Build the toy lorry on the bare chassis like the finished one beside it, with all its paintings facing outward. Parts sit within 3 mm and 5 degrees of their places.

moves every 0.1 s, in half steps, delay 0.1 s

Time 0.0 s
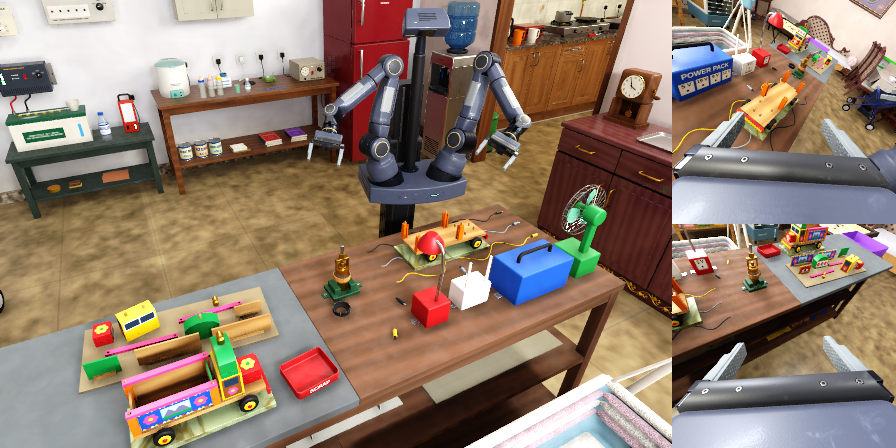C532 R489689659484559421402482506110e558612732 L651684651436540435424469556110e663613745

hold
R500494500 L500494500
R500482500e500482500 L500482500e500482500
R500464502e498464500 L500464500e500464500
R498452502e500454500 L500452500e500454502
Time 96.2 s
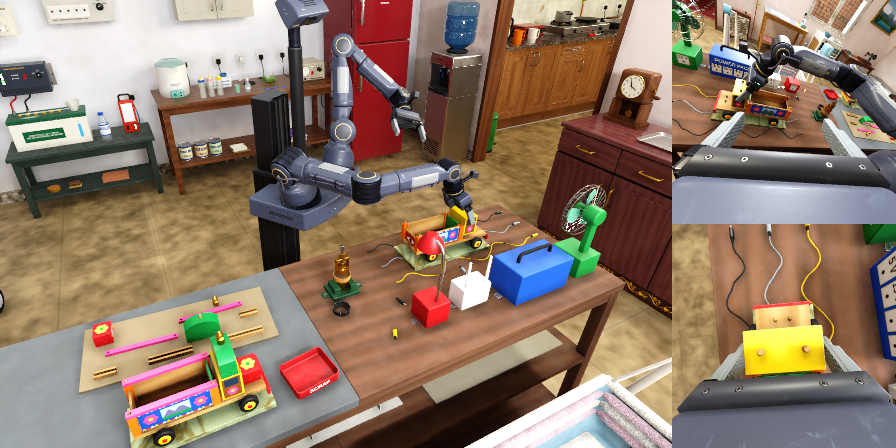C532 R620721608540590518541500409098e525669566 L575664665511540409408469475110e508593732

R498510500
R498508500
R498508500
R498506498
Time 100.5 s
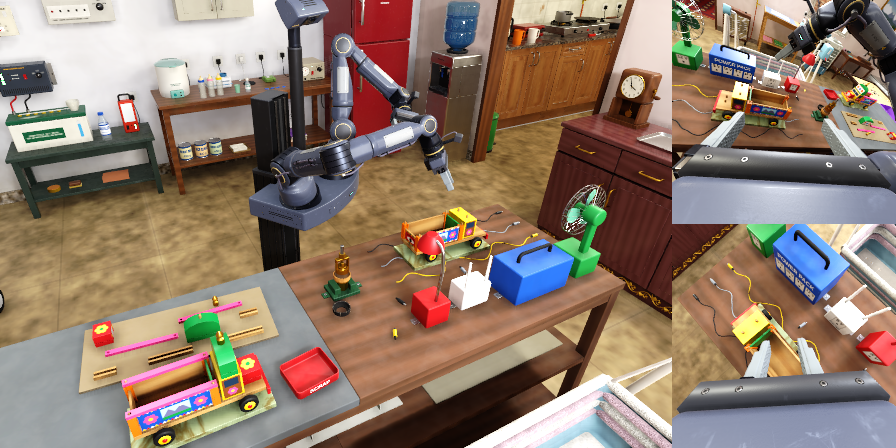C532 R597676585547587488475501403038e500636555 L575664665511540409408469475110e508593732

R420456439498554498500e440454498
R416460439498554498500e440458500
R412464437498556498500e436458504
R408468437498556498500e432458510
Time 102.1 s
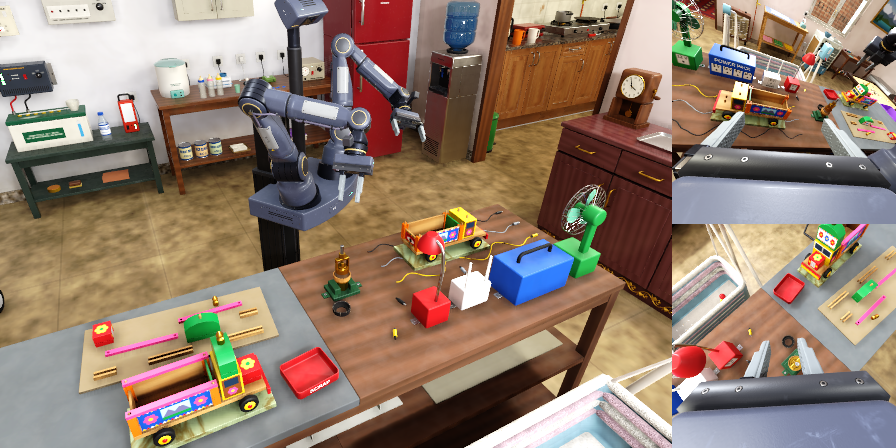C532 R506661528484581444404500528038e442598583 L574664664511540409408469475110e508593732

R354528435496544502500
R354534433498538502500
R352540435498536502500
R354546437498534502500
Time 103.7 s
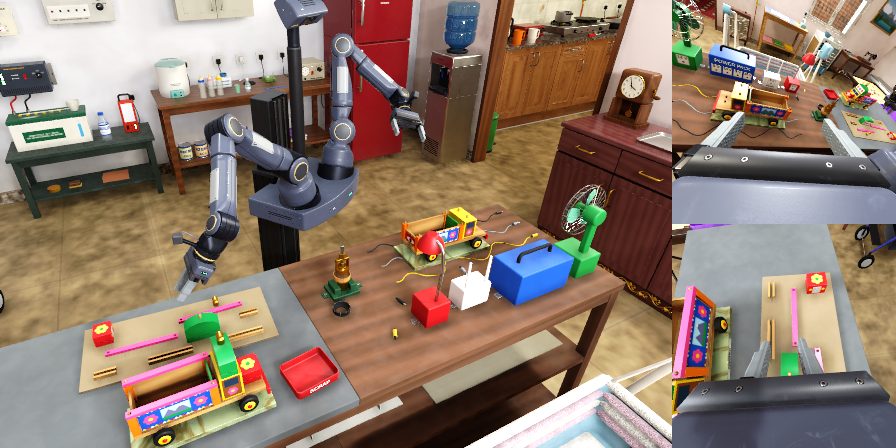C532 R389710482442577474460500592038e417624564 L574664665511540409408469475110e508592732

R407596481
R426586489
R444572492
R466550493
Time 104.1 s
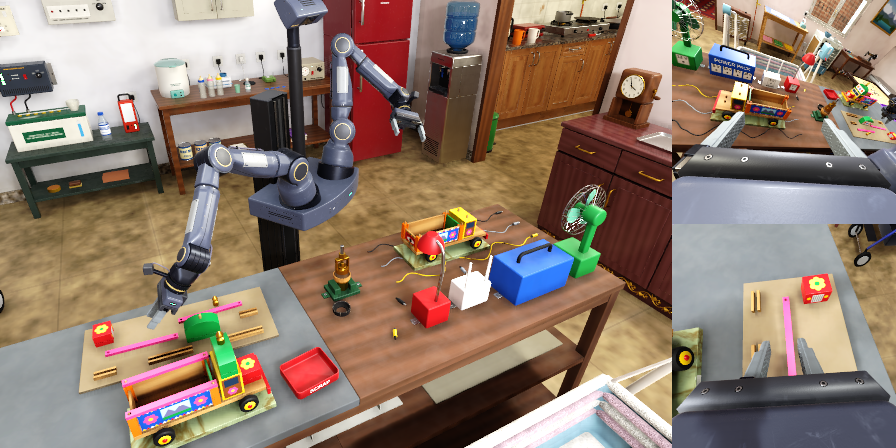C532 R369730478440577478464500593038e409643557 L574664665511540409408469475110e508592732

R478536499
R492516498
R498504500
hold
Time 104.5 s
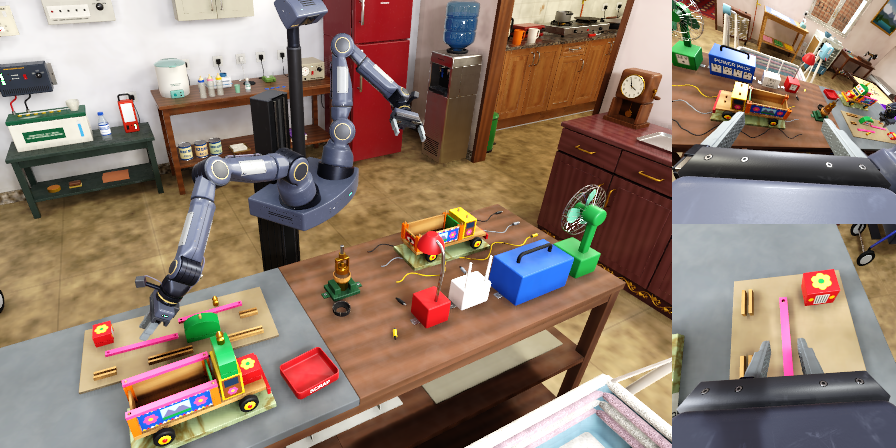C532 R363738477440577477464500593038e407651556 L574664665512540409408469475110e508592732

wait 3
R502498502
R504500502
R504498502
hold
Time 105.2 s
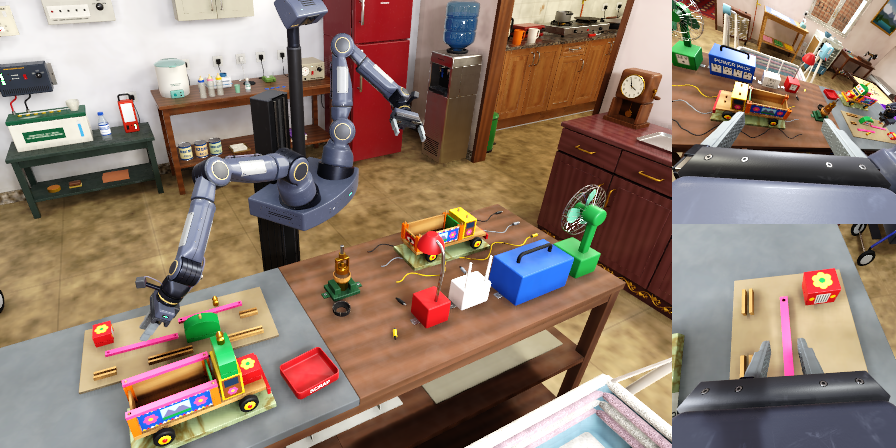C532 R364738477440577477464500593038e407651556 L574664665512540409408469475110e508592732

hold
hold
R492512504498500502500
R486524504
R484536503
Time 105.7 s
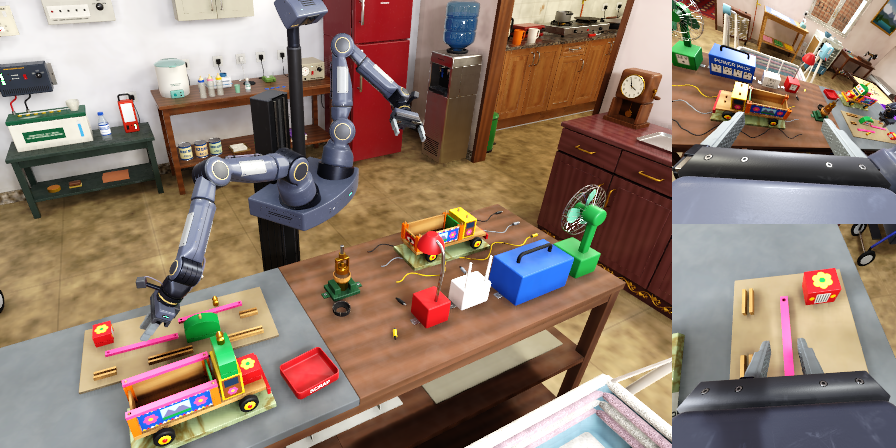C532 R363740477440576477464500593038e407653555 L574664665512540409408469475110e508592732

R484538499
R488532496
R492520498
R496508500
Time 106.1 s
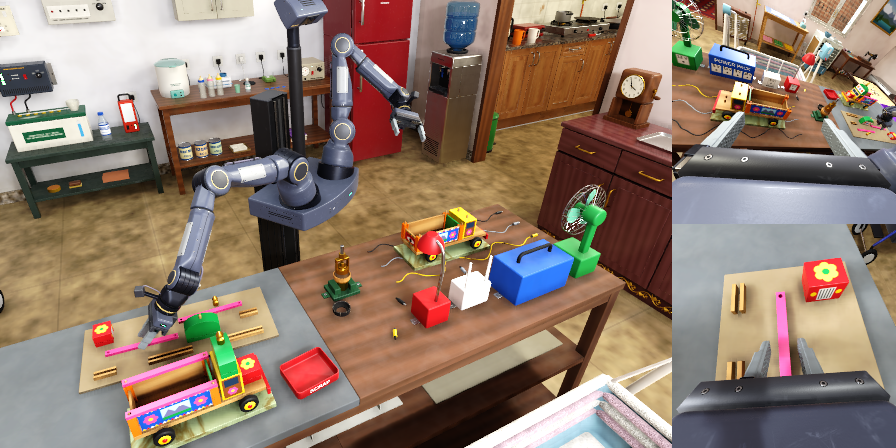C532 R360747476440576477464500593038e406658554 L574664664511540409408469475110e508592732

R498502502
hold
R500498502500500500462
hold
hold
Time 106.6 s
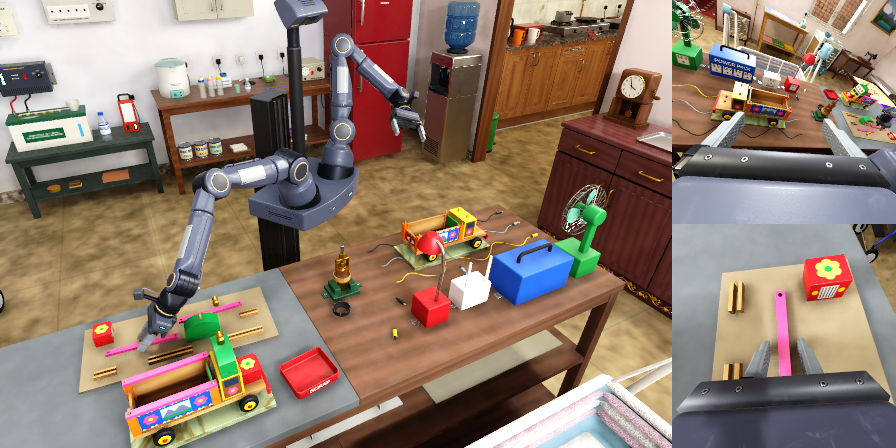C532 R359748476440576477464500593038e406660554 L574664665512540409408469475110e508592732

hold
hold
hold
hold
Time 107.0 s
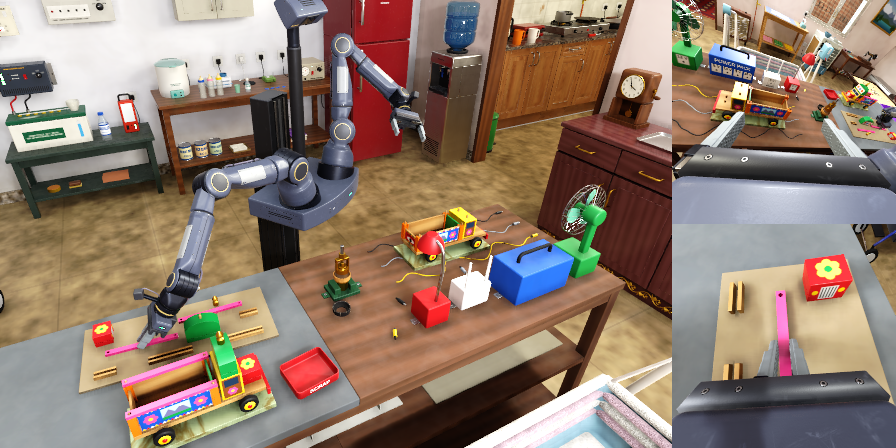C532 R359748476440576477464500593015e406660554 L574664665512540409408469475110e508592732

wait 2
R502490500
R502480500
R500464502
R500454504
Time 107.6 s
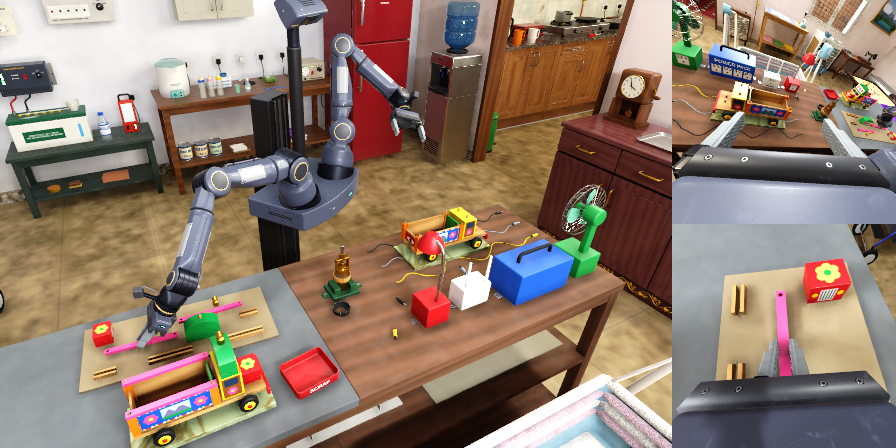C532 R359746476440576476464500593015e406658554 L574664665512540409408469475110e508592732

R500452502
R500462502
R500476502
hold
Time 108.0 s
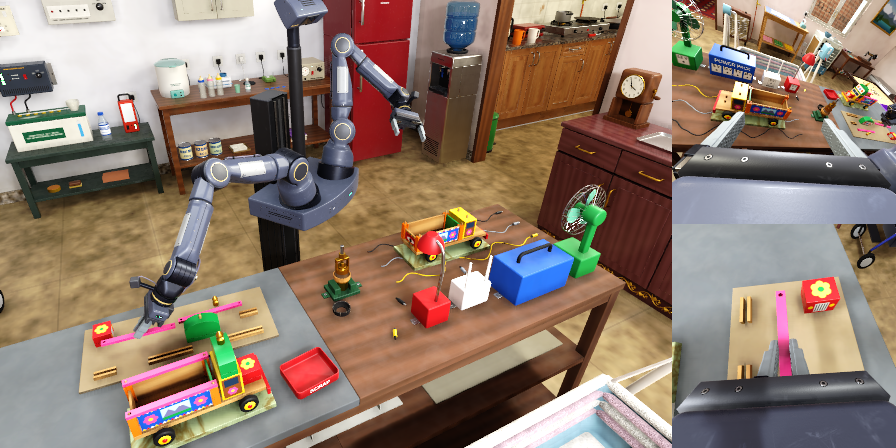C532 R359737476440576477464500593015e406652556 L574664665512540409408469475110e508592732

hold
hold
R508466506
R518430509
R533396515500500498500
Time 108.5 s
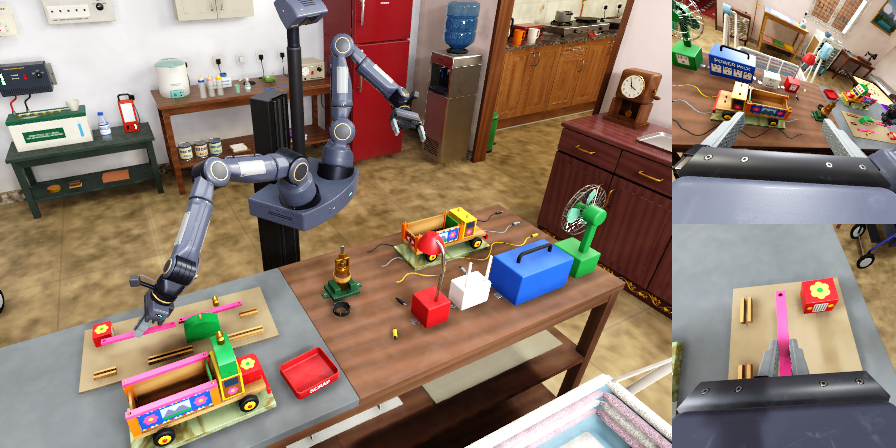C532 R360735477440576477464500593015e406650557 L574664664512540409408469475110e508592732

R543382521e513414538
R557366526502494496500
R569362532504488494500
R583364537504484492500
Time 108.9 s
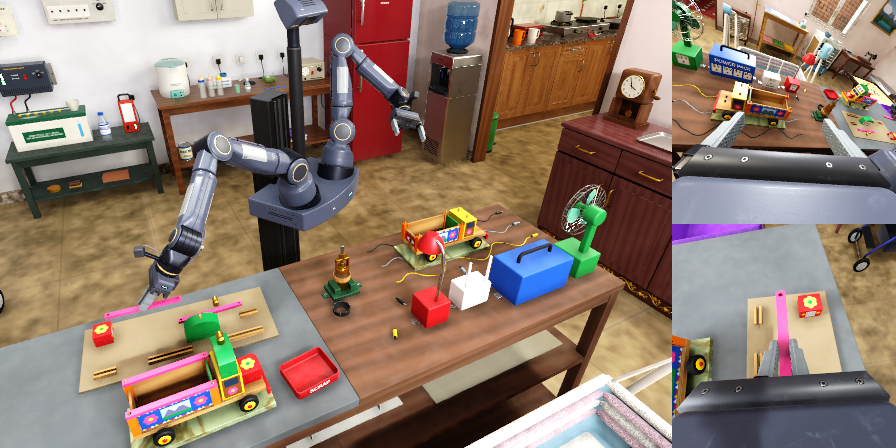C532 R368712480441577476462501593015e410631565 L574664665512540409408469475110e508593732

R593372541506482490500
R602384545508480490500e576402563
R610390546508478490500e604404563
R622396550508478488500e616414566
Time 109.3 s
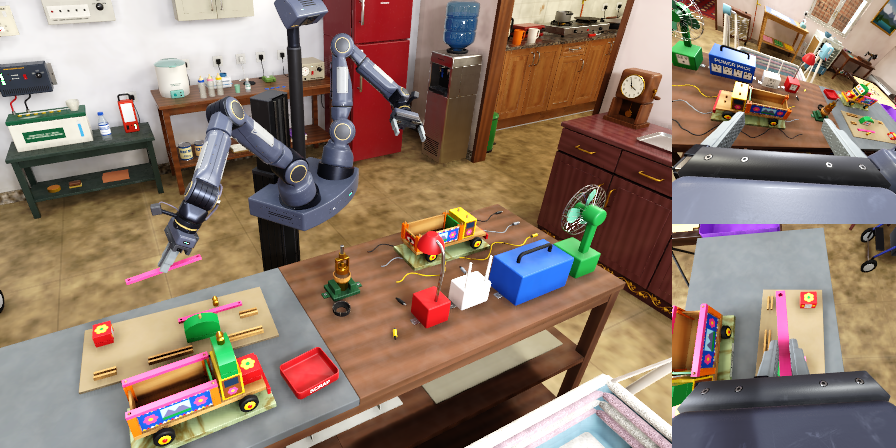C532 R387685488449581471451500587015e421609578 L574664665512540409408469475110e508593732

R626406556508476488500e610432570
R630418558510474488500e599448573
R636424559510472488500e587460577
R640432561510470490500
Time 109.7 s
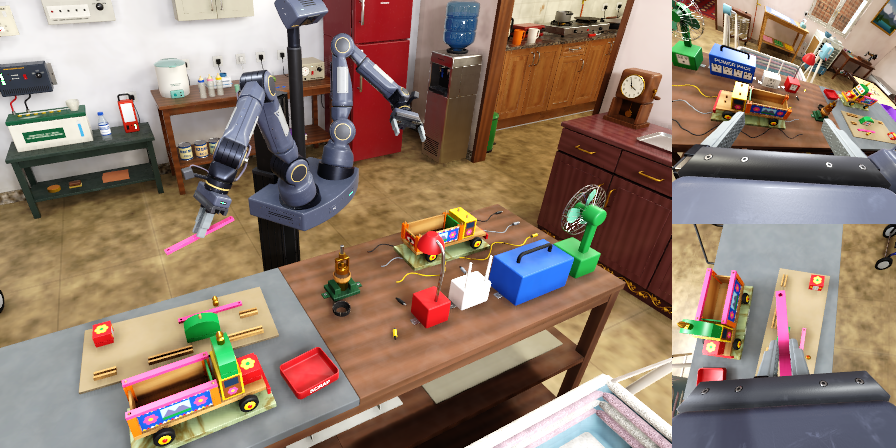C532 R413666499461586468436500577015e444594593 L574664665512540409408469475110e508593732

R642442561510468490500
R646452563510466492500e518486573
R646462565508464494500e480494563
R646468565508462494500e466498551
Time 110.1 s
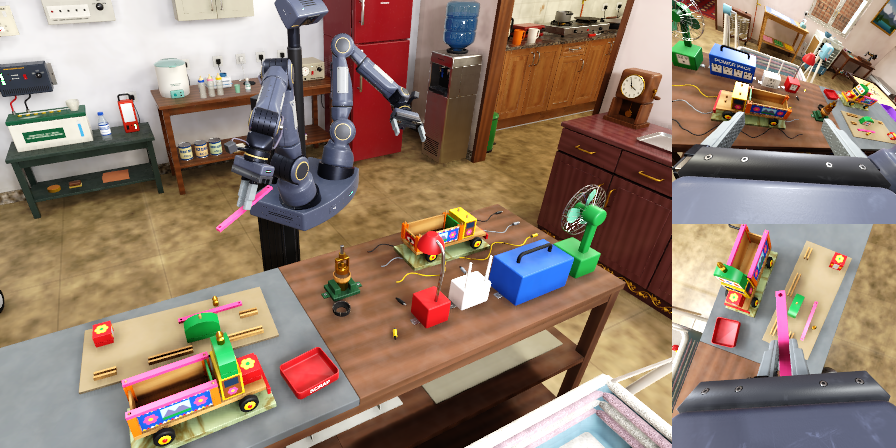C532 R443654512474590466421500561015e455589609 L575664665512540409408469475110e508593732

R648476565506460496500e463502533
R650484565504456498500
R652490565504454498500
R650498565502452498500
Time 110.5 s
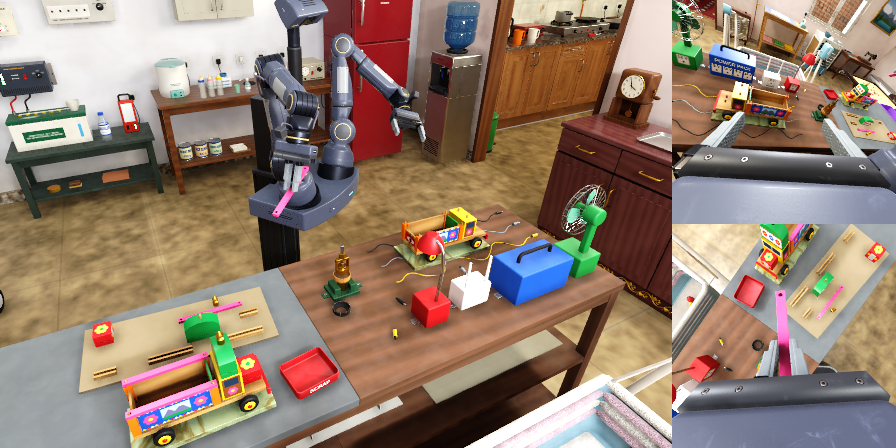C532 R473648525486592464407500536015e449589617 L574664665511540409408469475110e508593732

R654506567500448500500e485502474
R648512563496446500500
R640518559494446498500
R636524557494444496500
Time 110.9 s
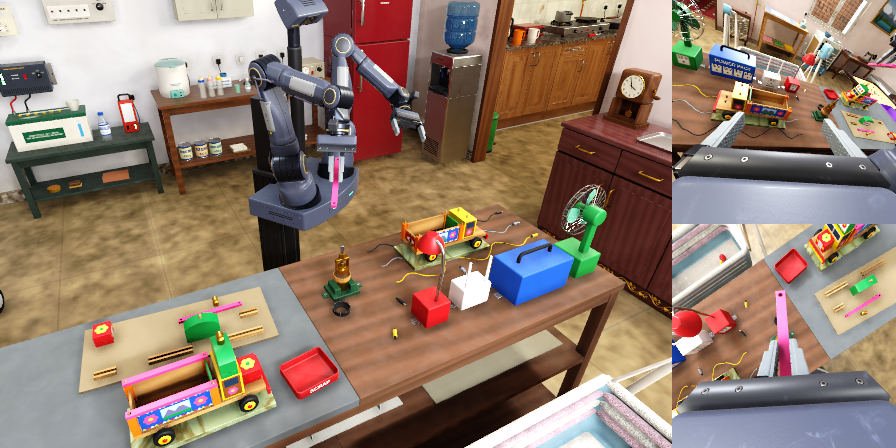C532 R505649539499592460400499500015e446590612 L575664665512540409408469475110e508592732

R630528554494444496500
R624532552494444496500
R618534550492444494500
R610536546492446492500
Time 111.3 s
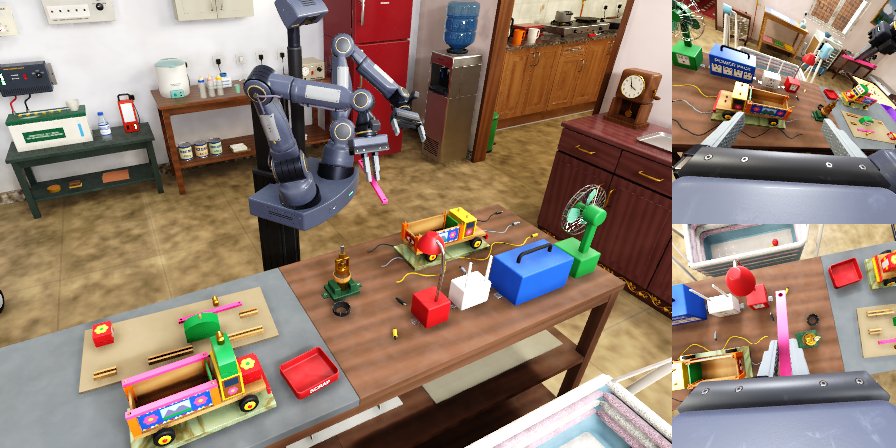C532 R532655551516590459408499461015e446595588 L575664665512540409408469475110e508592732

R604540547492446492500e553548410
R598546547494446492500
R594548545494446492500
R588550543494446490500
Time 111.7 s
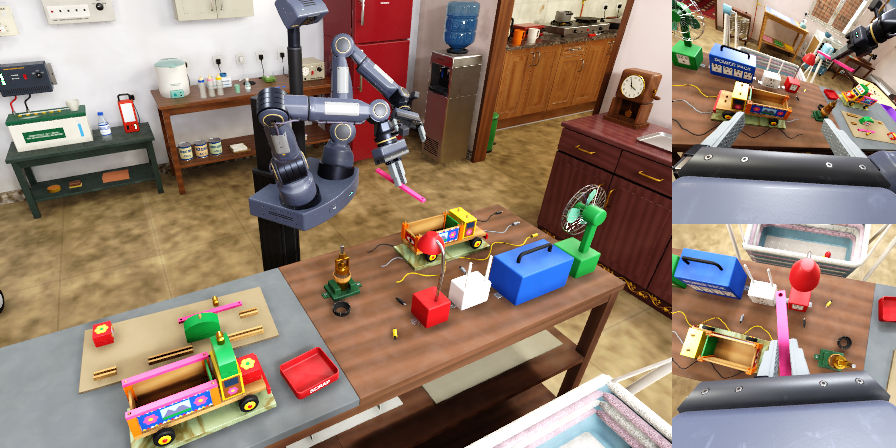C532 R555664560536586464430499429015e457605568 L575664665512540409408469475110e508593732

R586554543496444490500
R579558539496444490500
R575562537498444490500
R567566536500446490500e548576448
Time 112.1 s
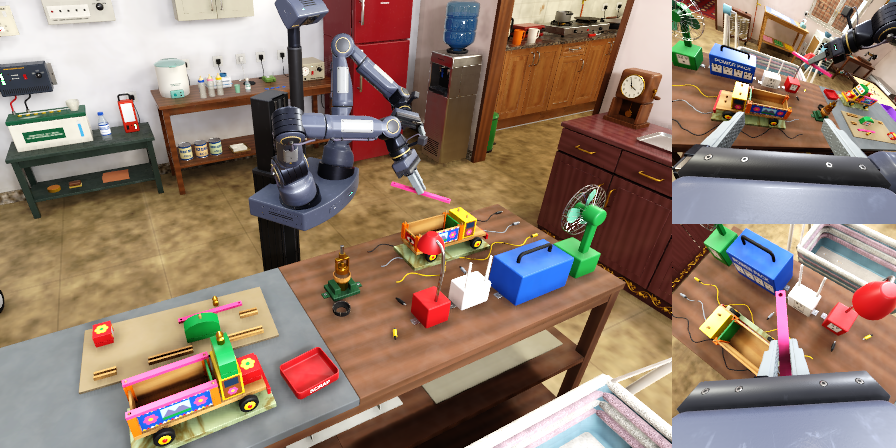C532 R573675569552583479463499407015e469616557 L575664665512540409408469475110e508593732

R563570536500446490500e548586448
R559576534500446492500
R553582530500446492500
R543582527500448494500
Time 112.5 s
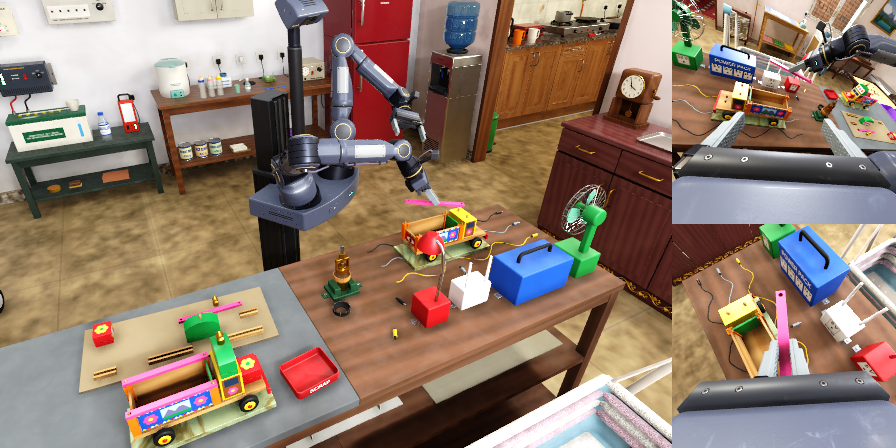C532 R588692578561579504507500400015e482638545 L575664665512540409408469475110e508592732

R533578523502454496500
R523566517502464498500
R516556513500474498500
R510544508500484498500
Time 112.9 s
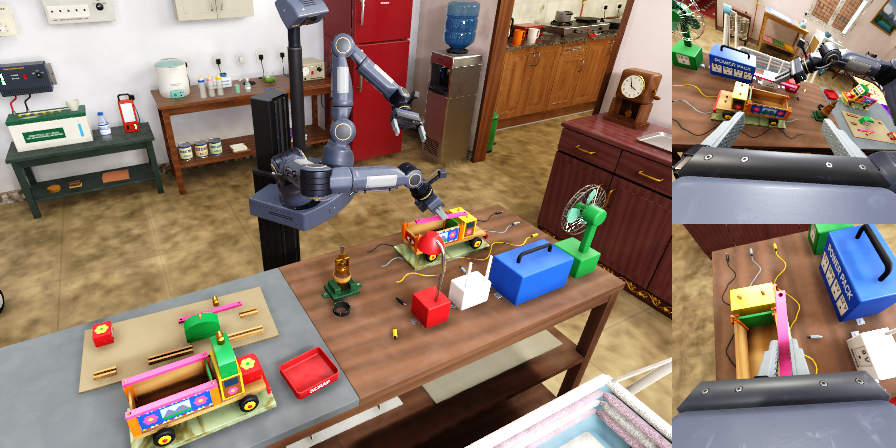C532 R595706582560577522534501406015e487652542 L575664665512540409408469475110e508592732

R506534506
R502518502
hold
hold
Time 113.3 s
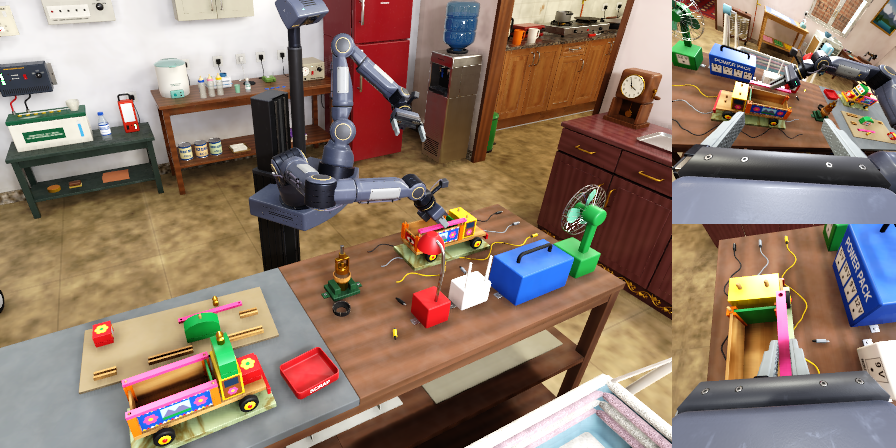C532 R597714583559577527541500409015e489659541 L575664665511540409408469475110e508592732

hold
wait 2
R494498500
hold
hold
